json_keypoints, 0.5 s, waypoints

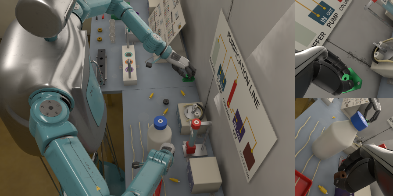R 376 -199 135, 14 -5 -99, 36 93 1, 15, tips 16 30 124, 21 61 125, 4 60 125. L 515 204 187, 45 -4 -89, -73 57 -39, 14, tips 15 -30 124, 21 -58 125, 4 -61 125. Base. Camera 252 -710 1146, 6 64 -77, 100 -8 1
{"right": {"points": [359.1, -193.8, 253.7, 369.3, -215.5, 134.9, 381.8, -183.2, 135.1], "thumb": [15.7, 30.5, 124.0], "index": [21.2, 60.5, 124.8], "middle": [4.2, 59.7, 125.4]}, "left": {"points": [460.6, 207.8, 293.7, 502.3, 213.2, 180.0, 526.9, 194.0, 193.2], "thumb": [15.5, -30.4, 123.7], "index": [20.9, -58.0, 125.2], "middle": [4.0, -60.6, 125.3]}, "base": [0.0, 0.0, 0.000]}

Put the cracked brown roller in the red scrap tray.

{"right": {"points": [293.4, -238.7, 182.8, 303.5, -256.6, 64.1, 313.3, -239.1, 64.0], "thumb": [15.7, 38.0, 122.0], "index": [20.9, 56.6, 123.5], "middle": [4.4, 55.8, 123.7]}, "left": {"points": [460.4, 207.7, 293.9, 507.1, 209.3, 182.9, 521.8, 197.9, 190.7], "thumb": [15.5, -36.4, 122.7], "index": [20.5, -52.9, 123.4], "middle": [4.1, -58.6, 124.9]}}
